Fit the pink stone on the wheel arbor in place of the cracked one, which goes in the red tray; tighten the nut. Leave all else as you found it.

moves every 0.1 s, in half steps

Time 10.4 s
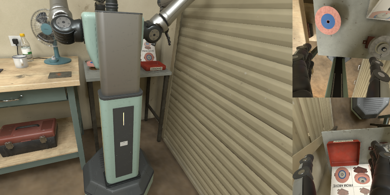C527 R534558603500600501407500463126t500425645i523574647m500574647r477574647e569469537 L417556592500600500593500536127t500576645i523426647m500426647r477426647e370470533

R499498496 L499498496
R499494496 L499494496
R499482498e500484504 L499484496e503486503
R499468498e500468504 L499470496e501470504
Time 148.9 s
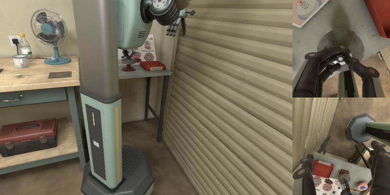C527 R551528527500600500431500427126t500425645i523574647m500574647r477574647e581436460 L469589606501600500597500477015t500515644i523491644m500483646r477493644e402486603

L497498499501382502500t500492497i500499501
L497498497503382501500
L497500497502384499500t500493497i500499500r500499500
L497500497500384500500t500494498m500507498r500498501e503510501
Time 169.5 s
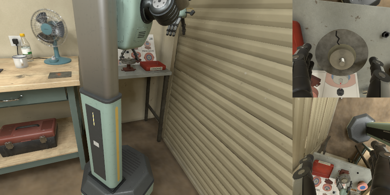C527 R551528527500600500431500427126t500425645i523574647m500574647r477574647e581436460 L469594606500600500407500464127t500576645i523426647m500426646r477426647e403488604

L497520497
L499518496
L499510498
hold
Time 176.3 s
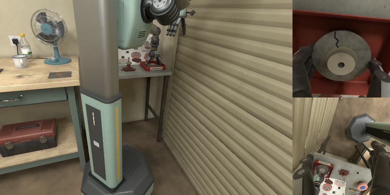C527 R551528527500600500431500427126t500425645i523574647m500574647r477574647e581436460 L523614630500600500407500464123t500572646i523438647m500432647r477438647e466507594

hold
Li500499500m500499500r500499500
Lt500500501i500499500r500499500
Li500497500m500498500r500497500
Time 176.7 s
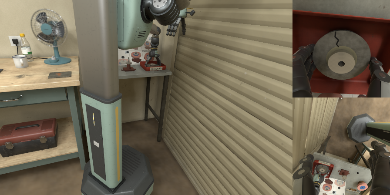C527 R551528526500600500431500427126t500425645i523574647m500574647r477574647e581436460 L523613630500600500407500464127t500574645i523437647m500430647r477437647e466507594

Lt500501500i500493500m500497500r500493500
Li500493501r500491500
Lt500501500i500493500m500498500r500493500
hold
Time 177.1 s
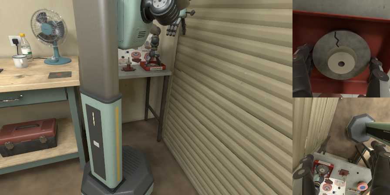C527 R551528527500600500431500427126t500425645i523574647m500574647r477574647e581436460 L523614630500600500407500464127t500576645i523427647m500426647r477426646e466507594

hold
hold
L497476499t500499500
L497454497
L490436497
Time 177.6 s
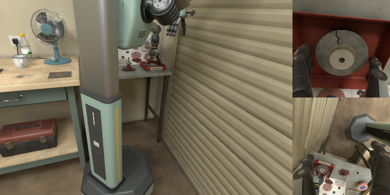C527 R551528527500600500431500427126t500425645i523574647m500574647r477574647e581436460 L523609630500600500407500464127t500575646i523426647m500426647r477426647e465504595

L479428496e469448519
L455428490e443442529
L431432483e417446534
L415442481e404450530
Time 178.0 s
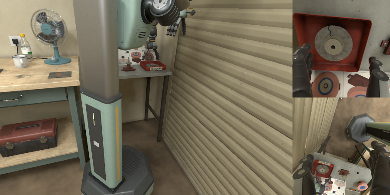C527 R551528527500600500431500427126t500425645i523574647m500574647r477574647e581436460 L517595629500600501407500464127t500575645i523426647m500426647r477426647e451491601

L407458479
L403466479
L401472479
L400480478
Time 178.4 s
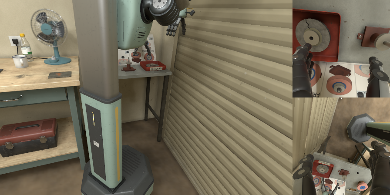C527 R551528527500600500431500427126t500425645i523574647m500574647r477574647e581436460 L494586624500600501407501464127t500575645i523426647m500426647r477426647e427484605

L400486478
L398490476e406492492
L398492476498500501500e404494487
L400494478e406502482
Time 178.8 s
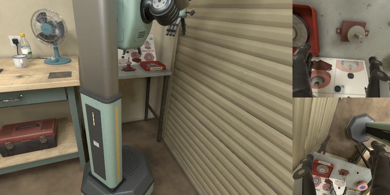C527 R551528527500600500431500427126t500425645i523574647m500574647r477574647e581436460 L472584620501600501407501464127t500575645i523426647m500426647r477426647e405483604

L398498476498498501500e409510476
L400500476e408512470
L400502476e408514464
L400504476
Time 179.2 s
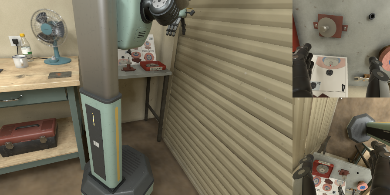C527 R551528527500600500431500427126t500425645i523574647m500574647r477574647e581436460 L452584616501600500407501463127t500575645i523426647m500426647r477426647e383485597

L400506476
L400508476
L400508476
L402510475
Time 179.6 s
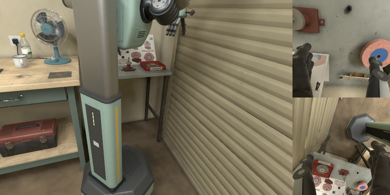C527 R550528527500600500431500427126t500425645i523574647m500574647r477574647e581436460 L427586610501600500407501463127t500575645i523426647m500426647r477426647e362493583

L404514476
L404514476498500501500
L404514476e445528423
L411516478e454508428
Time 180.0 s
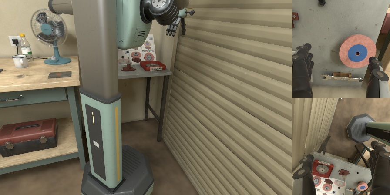C527 R550528527500600500431500427126t500425645i523574647m500574647r477574647e581436460 L406589606501600500407501463127t500575645i523426647m500426647r477426647e348503565

L423516481e465494441
L447516487e481492464
L474514493e491492484
L492508497
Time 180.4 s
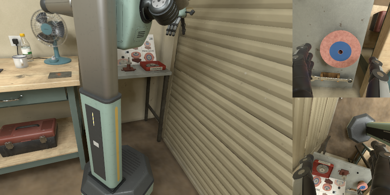C527 R550528527500600500431500427126t500425645i523574647m500574647r477574647e581436460 L394593603501600500407501463127t500575645i523426647m500426647r477426647e343501556

hold
hold
hold
hold
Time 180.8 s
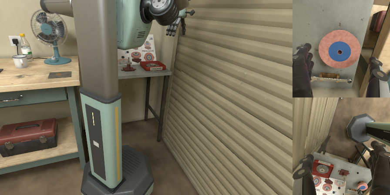C527 R550528527500600500431500427126t500425645i523574647m500574647r477574647e581436460 L393594603500600500407500463127t500575645i523426647m500426647r477426647e343501556

hold
hold
L504498499
hold
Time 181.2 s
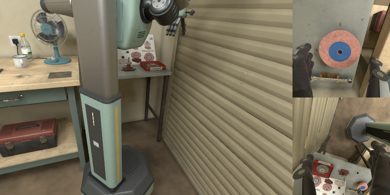C527 R550528527500600500431500427126t500425645i523574647m500574647r477574647e581436460 L394594603500600500407500463127t500575645i523426647m500426647r477426647e343501556

hold
L501498497
hold
L502506499
L501522502e506490515
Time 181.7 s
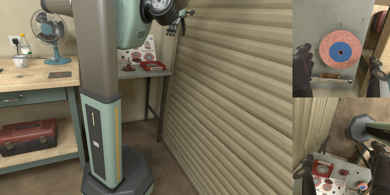C527 R550528527500600500431500427126t500425645i523574647m500574647r477574647e581436460 L394595604501600500407500463127t500575645i523426647m500426647r477426647e343501556

L501532504503500501500
L501534504
L501530502
L499526498
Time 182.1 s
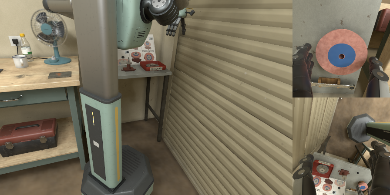C527 R550528527500600500431500427126t500425645i523574647m500574647r477574647e581436460 L394603605500600500407500463127t500575645i523426647m500426647r477426647e345500560

L500522496
L501518497
L501512497
L499504498
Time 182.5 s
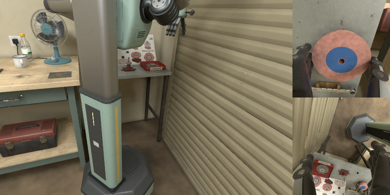C527 R550528527500600500431500427126t500425645i523574647m500574647r477574647e581436460 L394606605500600501407500463127t500575645i523426647m500426647r477426647e345500561

hold
hold
Lt500497500i500504500m500504500r500504500
Lt500495500i500505500m500505500r500505500
Li500504500r500505500
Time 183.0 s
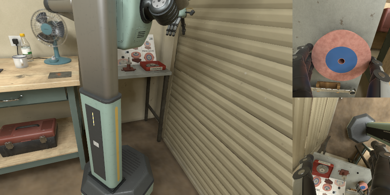C527 R550528527500600500431500427126t500425645i523574647m500574647r477574647e581436460 L394606605500600501407500463124t500571646i523430647m500431647r477431647e345500561

Lt500497499i500504499m500504499r500504499
Lt500502500i500504500m500504500r500504500
Lt500503500i500504500m500499500r500505500
Li500505500m500499500r500505500
Li500505500r500505500
Li500505500r500499500
Lt500495502i500502501m500503501r500503501
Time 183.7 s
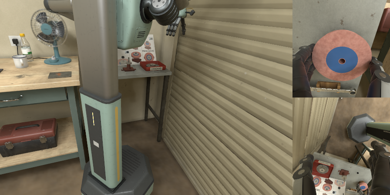C527 R551528527500600500431500427126t500425645i523574647m500574647r477574647e581436460 L394606605500600501407500463125t500574645i523438647m500432647r477437646e345500561

Lt500482505i500508502m500509503r500510502
Lt500470506i500515502m500515503r500517502
Lt500468505i500518502m500517503r500519502
Lt500469504i500519502m500518503r500520502
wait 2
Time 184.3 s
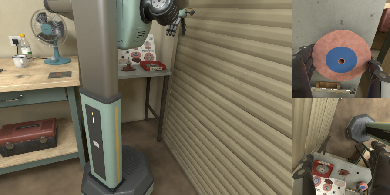C527 R550528527500600500431500427126t500425645i523574647m500574647r477574647e581436460 L394606605500600501407501463118t500569646i523439647m500434647r477437647e345500561

L501480497r500521502
L503460497
L510448498
L521440498
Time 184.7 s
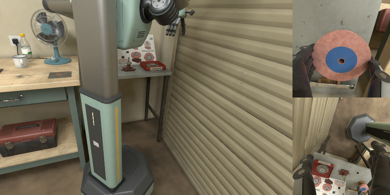C527 R550528527500600500431500427126t500425645i523574647m500574647r477574647e581436460 L394602605500600501407501463118t500569646i523439647m500434647r477437647e344499559

L547442498
L573450499
L589458501
L596464502
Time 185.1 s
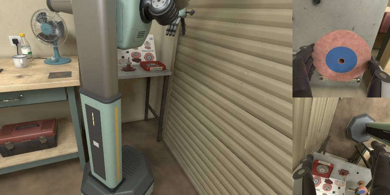C527 R550528527500600500431500427126t500425645i523574647m500574647r477574647e581436460 L409590605500600501407501463118t500569646i523439647m500434647r477437647e349499568

L595470501
L597472500
L598474497
Re501500502 L600478496e580482571
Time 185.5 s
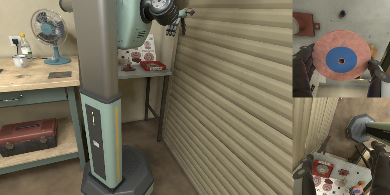C527 R550528527500600500431500427126t500425645i523574647m500574647r477574647e581436460 L430585605500600501407500463118t500569646i523439647m500434647r477437647e363498583

L599482499e587466566
L600482501e596458561
L601486498e602450554
L597490500e600454544
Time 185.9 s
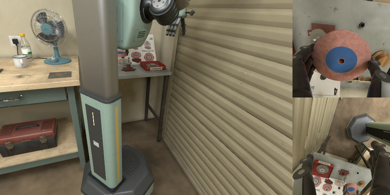C527 R551528527500600500431500427126t500425645i523574647m500574647r477574647e581436460 L452583606500600500407500463118t500569646i523439647m500434647r477437647e383490597

L589494501e591470534
L573500499
L549506498
L523510497
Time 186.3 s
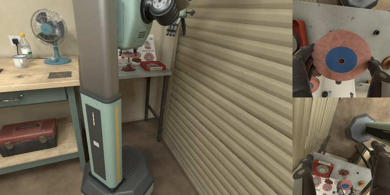C527 R551528527500600500431500427126t500425645i523574647m500574647r477574647e581436460 L467583606500600500407500463118t500569646i523439647m500434647r477437647e399486603

L507506497502500499500
L501498497
hold
hold
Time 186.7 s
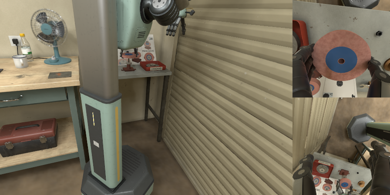C527 R550528527500600500431500427126t500425645i523574647m500574647r477574647e581436460 L469585606500600501407500463118t500569646i523439647m500434647r477437647e401487603

L501496497
L499500498
L499504498
L499506498
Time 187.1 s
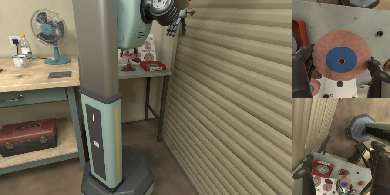C527 R551528527500600500431500427126t500425645i523574647m500574647r477574647e581436460 L469586606500600501407500463118t500569646i523439647m500434647r477437647e401487603

L499506498
L499506496
L499506496
L499504498t500471504i500519502
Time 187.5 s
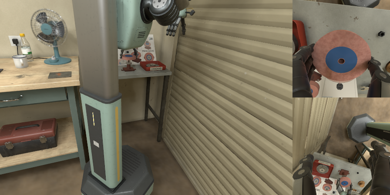C527 R551528527500600500431500427126t500425645i523574647m500574647r477574647e581436460 L469589606500600500407500463118t500569646i523439647m500434647r477437647e401489604

L499504498
L501506497
L501506497
L499506498
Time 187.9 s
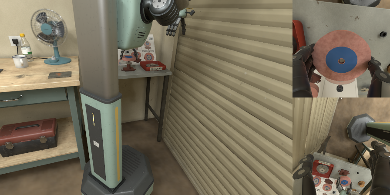C527 R551528527500600500431500427126t500425645i523574647m500574647r477574647e581436460 L469591606500600501407500463118t500569646i523439647m500434647r477438647e402490604

L499506498
L499506496
L499506496
L499506498
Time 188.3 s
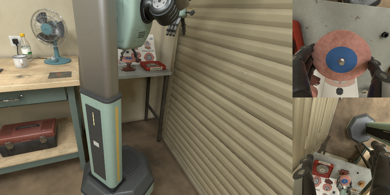C527 R551528527500600500431500427126t500425645i523574647m500574647r477574647e581436460 L469594606500600501407500463118t500569646i523439647m500434647r477438647e402491604

L499504498
L499506496
L499506498
L501506497
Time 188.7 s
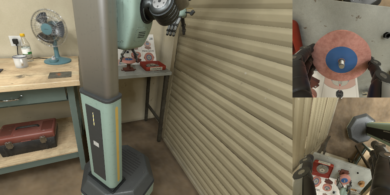C527 R551528527500600500431500427126t500425645i523574647m500574647r477574647e581436460 L469596606500600501407500463118t500569646i523439647m500434647r477438647e402492604

L501504497
L499506496
L499506496
hold
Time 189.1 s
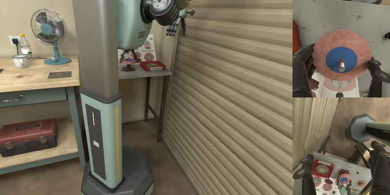C527 R551528527500600500431500427126t500425645i523574647m500574647r477574647e581436460 L469598606500600501407500463118t500569646i523439647m500434647r477438647e403493604

hold
L499494498
hold
hold
hold
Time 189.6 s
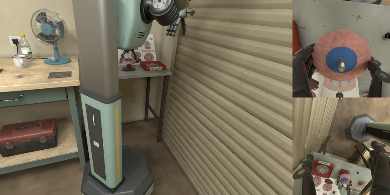C527 R551528527500600500431500427126t500425645i523574647m500574647r477574647e581436460 L469598606500600500407500463118t500569646i523439647m500434647r477438647e402493604

hold
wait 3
L499498496t500480504i500513501m500512502r500515502
Lt500494502i500504501m500504501r500504501
Lt500501500i500499500m500499500r500499500
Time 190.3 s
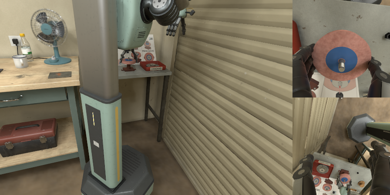C527 R551528527500600500431500427126t500425645i523574647m500574647r477574647e581436460 L469598606500600501407500463120t500570646i523438647m500433647r477437647e402493604

hold
Li500499500m500499500r500499500
Lt500500501
Lt500502500i500497500m500497500r500497500
Lt500504499i500491500m500495500r500491500
Lt500504499r500493500
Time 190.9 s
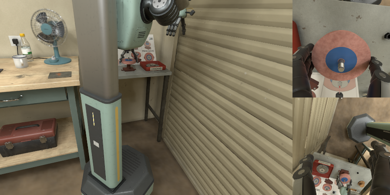C527 R551528527500600500431500427126t500425645i523574647m500574647r477574647e581436460 L468597606500600501407500463127t500574645i523432647m500428647r477431646e402493604

Lt500502500i500494500r500495500
L499494498
L500478500
L502458499
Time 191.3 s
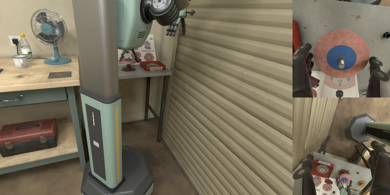C527 R551528527500600500431500427126t500425645i523574647m500574647r477574647e581436460 L469595606500600501407500463127t500576645i523426647m500426647r477426646e402493604

L506442500
L514434503t500498500i500502500m500502500r500503500e510460498
L533442513t500494500i500505500m500505500r500506500e533458502
L554456521t500491500i500508500m500508500r500509500e558458505
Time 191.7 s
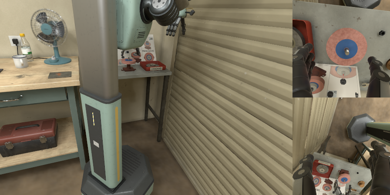C527 R550528527500600500431500427126t500425645i523574647m500574647r477574647e581436460 L472583608500600501407500463127t500573646i523429647m500429647r477429647e404485604

L575476530t500490500i500510500m500509500r500509500e580466507
L588492538t500491499i500510499m500510499r500510500e595484507
L590508537t500492499i500510499m500510499r500510500e597502504
L588518538t500494500i500510500m500510500r500511500e595512501
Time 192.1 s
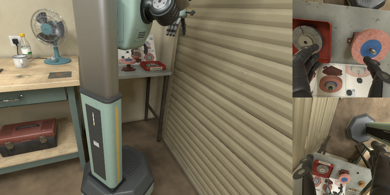C527 R551528527500600500431500427126t500425645i523574647m500574647r477574647e581436460 L493582616499600500407499463100t500561645i523444646m500444647r477443647e423481605

L584526537t500494500i500510500m500510500r500511500e595522496
L583530535t500493500i500511500m500511500r500511500e600530490
L583536535t500492499i500510500m500511500r500510500e597540485
L581540534501502497500t500491499i500505500m500505500r500505500
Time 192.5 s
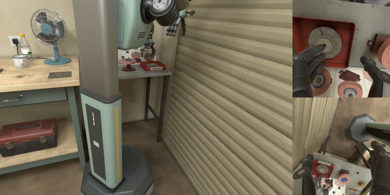C527 R551528527500600500431500427126t500425645i523574647m500574647r477574647e581436460 L512590625500600500407499463080t500553645i523456647m500456647r477456647e444487603

L573538531t500491500i500504500m500504500r500504500
L560534525t500494500i500501500m500501500r500501500
L536528516t500495501i500506500m500506500r500505500
L516522507t500501500i500501500m500501500r500501500
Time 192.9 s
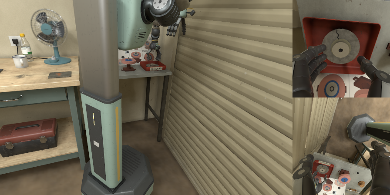C527 R551528527500600500431500427126t500425645i523574647m500574647r477574647e581437459 L523597630500600500407500464069t500546645i523460647m500460647r477459647e461496597

L501510504t500498500
Lt500497500i500501500m500501500r500501500
L497498499t500487499i500506500m500506500r500506500
Lt500499500i500499500m500499500r500499500
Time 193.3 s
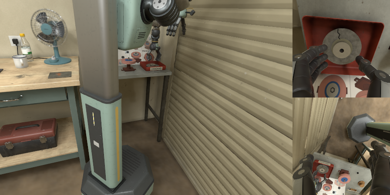C527 R551528527500600500431500427126t500425645i523574647m500574647r477574647e581437459 L523598630500600500407500464061t500541645i523462647m500462647r477462647e462497597

Lt500498500i500499500m500499500r500499500
Lt500503500i500496500m500496500r500496500
L495498498i500498500r500498500
hold
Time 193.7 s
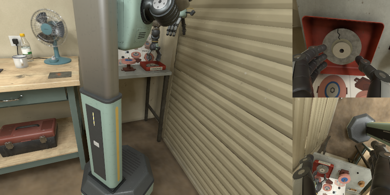C527 R551528527500600500431500427126t500425645i523574647m500574647r477574647e581437459 L523598630500600500407500464066t500542645i523459647m500459647r477459647e462497597

L496498500
hold
hold
L497502497
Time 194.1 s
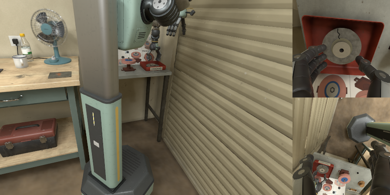C527 R551528527500600500431500427126t500425645i523574647m500574647r477574647e581437459 L523598630500600500407500464067t500543645i523459647m500459647r477459647e462497597

L496518495502500499500
L494534496501500497500
L495538498501500497500
L496534500
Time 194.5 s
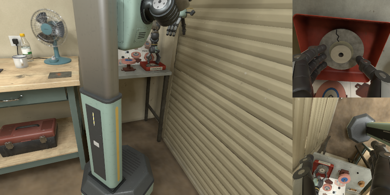C527 R551528527500600500431500427126t500425645i523574647m500574647r477574647e581437459 L523605630502600501407502464067t500543645i523459647m500459647r477459647e461501597

L497528497
L497524497
L499510498
hold
